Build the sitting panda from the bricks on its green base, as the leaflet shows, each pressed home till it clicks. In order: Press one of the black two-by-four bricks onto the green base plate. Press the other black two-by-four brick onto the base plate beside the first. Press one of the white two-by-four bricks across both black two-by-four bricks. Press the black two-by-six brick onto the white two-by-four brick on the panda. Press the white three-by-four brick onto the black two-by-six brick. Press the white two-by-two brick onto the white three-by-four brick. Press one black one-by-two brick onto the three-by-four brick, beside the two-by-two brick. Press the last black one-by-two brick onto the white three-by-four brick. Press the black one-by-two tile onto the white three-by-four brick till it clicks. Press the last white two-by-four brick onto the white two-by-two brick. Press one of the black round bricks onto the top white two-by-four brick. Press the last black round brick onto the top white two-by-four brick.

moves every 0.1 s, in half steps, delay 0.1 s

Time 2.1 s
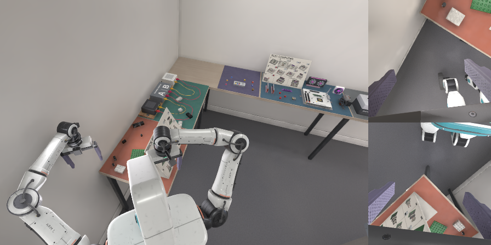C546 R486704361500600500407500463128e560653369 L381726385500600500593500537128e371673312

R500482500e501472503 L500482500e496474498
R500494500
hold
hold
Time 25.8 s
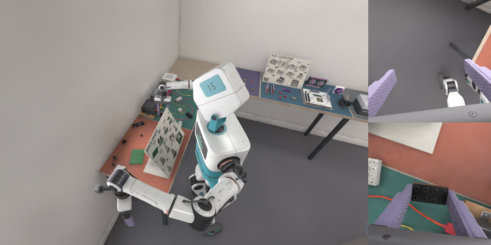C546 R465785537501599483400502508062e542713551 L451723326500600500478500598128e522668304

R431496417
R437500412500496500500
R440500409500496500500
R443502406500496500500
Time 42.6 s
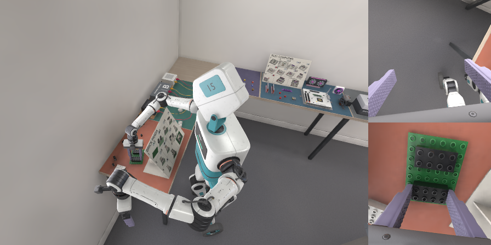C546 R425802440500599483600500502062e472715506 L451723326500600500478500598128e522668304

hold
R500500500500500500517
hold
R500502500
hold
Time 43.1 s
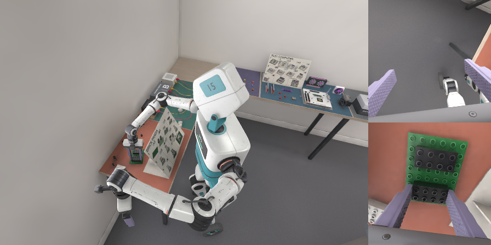C546 R425802440501598482600500502064e472715506 L451723326500600500478500598128e522668304

hold
hold
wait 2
R500486500
R500468500
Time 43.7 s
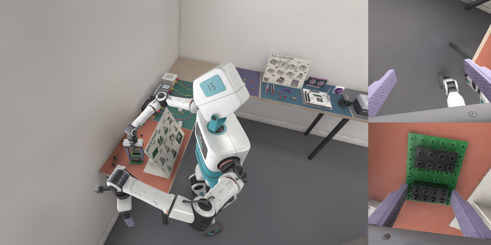C546 R425802440501598483600500502079e472715506 L451723326500600500478500598128e522668304

R500454500
R501448504
R506458519
R511474541500500500472
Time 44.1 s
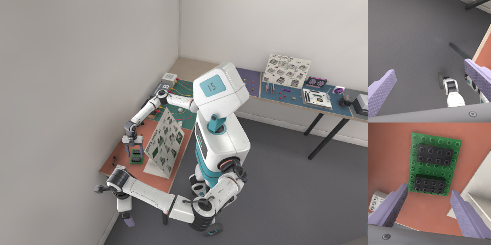C546 R425793440500598482600500502079e472711508 L451723326500600500478500598128e522668304

R518490567500500497500
R523498588499500496500e542490564
R527502598498500494500e546488566
R528504600496500493500
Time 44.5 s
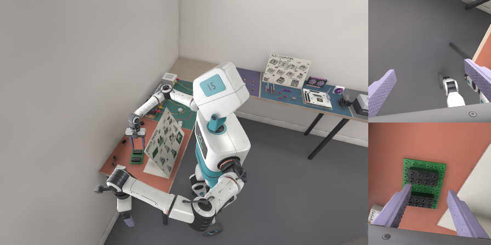C546 R429790457502598482600498502056e479708519 L451723326500600500478500598128e522668304

R528504600497500490500
R528504600499502490500
R531506600502502490500
R532506602502502490500
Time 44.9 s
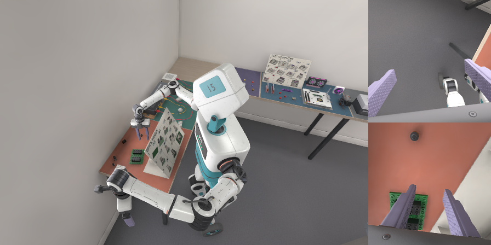C546 R436791479508598480600492501051e490708532 L451723326500600500478500598128e522669304

R534504600503504492500
R535504599505504493500
R539504598507504496500e550486531
R542506598509504498500
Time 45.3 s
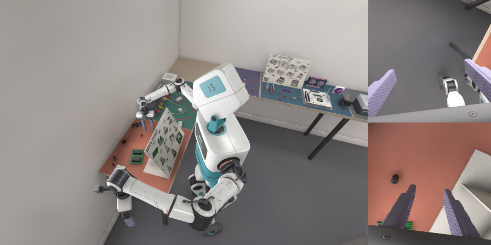C546 R443792502513598482599486498051e501707540 L451723326500600500478500598128e522669304

R547506594507504499500
R553506592508504501500
R559504587510504505500
R566504580511504506500
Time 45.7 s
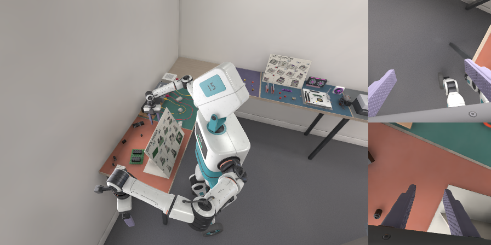C546 R455793523512599488599487494051e514705547 L451723326500600500478500598128e522668304

R576504569511504506500
R584504557511504506500
R592504539509504508500e607486508
R598502521509504508500
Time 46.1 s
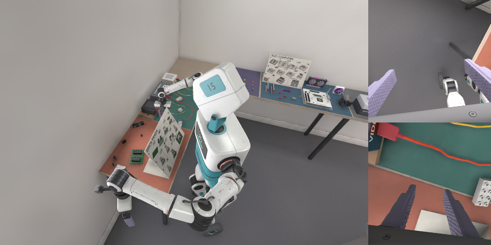C546 R472794537506600496599494490051e535701551 L451723326500600500478500598128e522668304

R598504500507502508500
R599504486504500505500
R587504475
R569504470500500500500e561486482
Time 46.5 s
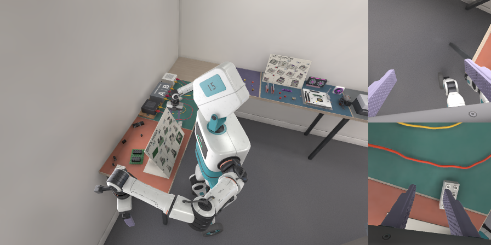C546 R494794536500600500599500489051e559697549 L451723326500600500478500598128e522668304

R546502476500500500500e541492486
R527502485e522494492
R513502491e510498497
hold
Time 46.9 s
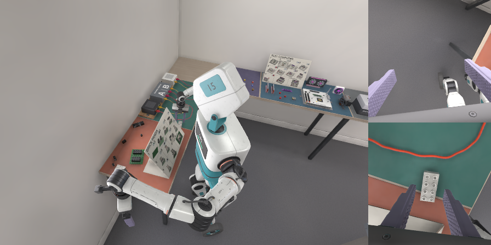C546 R503795532500600500599500489051e569694546 L451723326500600500478500598128e522668304

hold
hold
R497510503
R495522504
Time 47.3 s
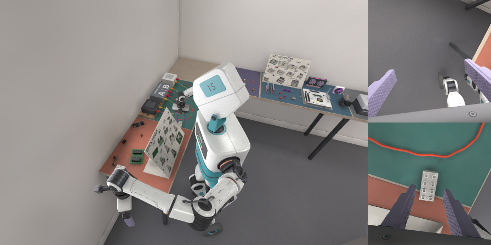C546 R503795532500600500599500489051e569694546 L451723326500600500478500598128e522668304

R497536503
R498542501500502500460
R499534498500500500460
R500522500500500500460
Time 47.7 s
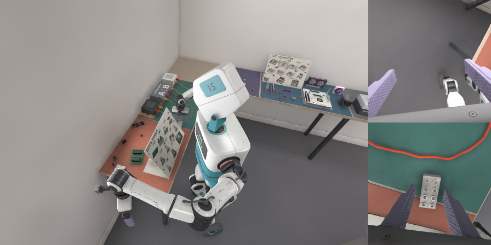C546 R503803532500600500599500488051e565695547 L451723326500600500478500598128e522668304

R500510500
R500502500500500500460
R500500500500500500469
hold
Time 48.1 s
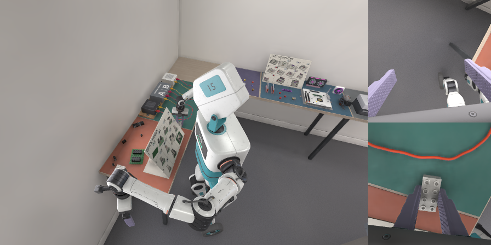C546 R502805532500600500599500488030e563696548 L451723326500600500478500598128e522668304

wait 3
R500486500
R500470500
R500452500e529494491
R497442503e533496490
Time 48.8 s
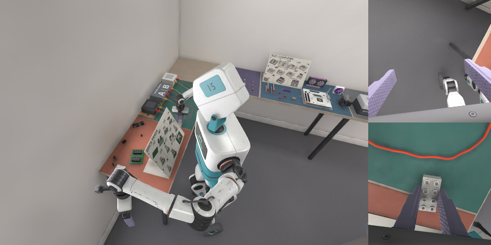C546 R503800532500600500599500488030e565695547 L451723326500600500478500598128e522668304

R478452508
R456470517
R429484524499500498500
R410494527497500497500
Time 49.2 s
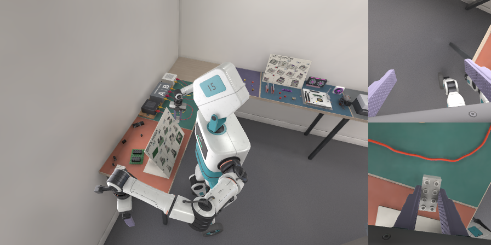C546 R496791535501600500599499488030e566695547 L451723326500600500478500598128e522668304

R399500518496500495500
R397502507496498495500
R398502492496498495500
R401504477496498495500
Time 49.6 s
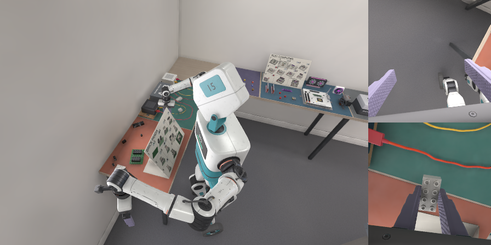C546 R474791538505600496599495489030e544699551 L451723326500600500478500598128e522668304

R405502463496496495500
R412502449497496497500
R418500436496496498500
R425500428497496500500
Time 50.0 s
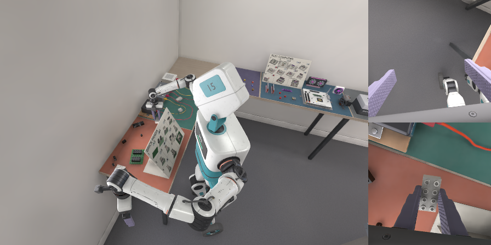C546 R453791528509599493599491492030e520704549 L451723326500600500478500598128e522668304

R434498420500496500500e422508467
R440498415500496500500e429504464
R446498412500496503500e436506463
R453498409501496504500e440502462
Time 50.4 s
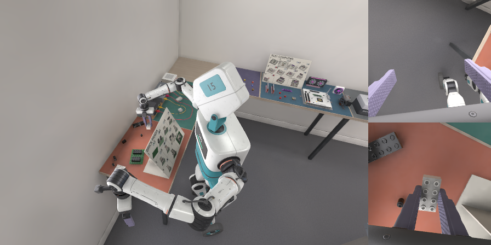C546 R438791510510599492599490495030e502707541 L451723326500600500478500598128e522668304

R457496405502496506500e443500459
R460496402504496505500e444504453
R465498404505496506500
R469500403504498507500
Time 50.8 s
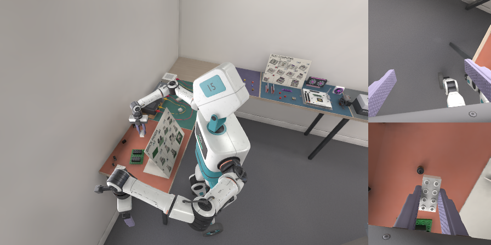C546 R429790488507600495600493498030e489707531 L451723326500600500478500598128e522668304

R472500400504496507500
R476500399505496506500
R479500399504496505500
R482502402501498504500
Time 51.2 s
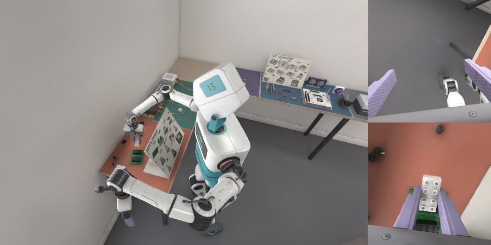C546 R423791466502600499600498501030e478709518 L451723326500600500478500598128e522668304

R488508415501498504500
R492514433
R494518460
R497518484
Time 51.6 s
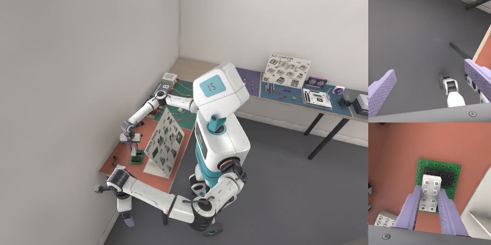C546 R421793449500600500600500502030e470710504 L451723326500600500478500598128e522668304

R500512497500500500500
hold
hold
R503508500
R503516500
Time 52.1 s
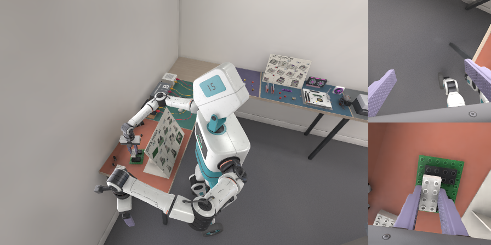C546 R420795448500600500600500502030e470712502 L451723326500600500478500598128e522668304

R500516500
R499512498
hold
hold
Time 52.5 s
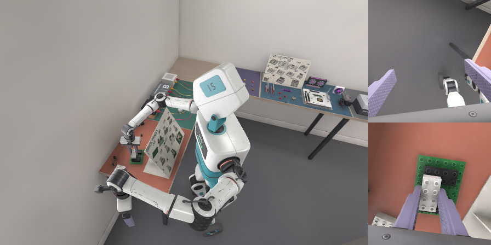C546 R421798448500600500600500502030e470713502 L451723326500600500478500598128e522668304

hold
R502512499
R502520499
R501524502
R501526502
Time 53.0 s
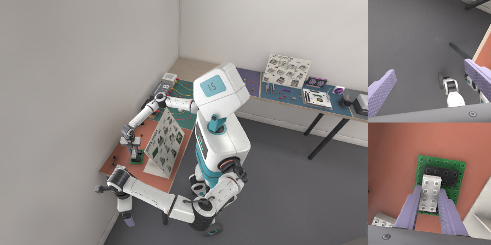C546 R421799448500600500600500502030e470714502 L451723326500600500478500598128e522668304

hold
hold
R503512500
R503500500
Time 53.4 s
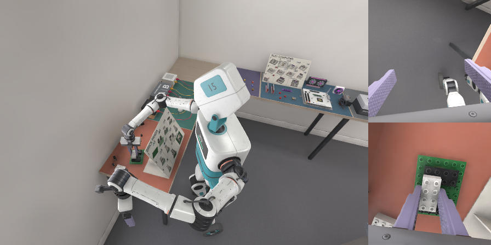C546 R421799448500600500600500502030e470714502 L452723326500600500478500598128e522668304

R502498499
hold
R500498500
hold
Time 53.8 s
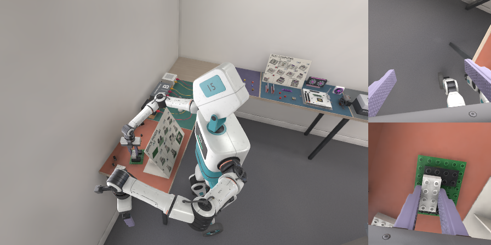C546 R421798448500600500600500502030e470714502 L451723326500600500478500598128e522668304

hold
hold
R500498500500500500517
hold
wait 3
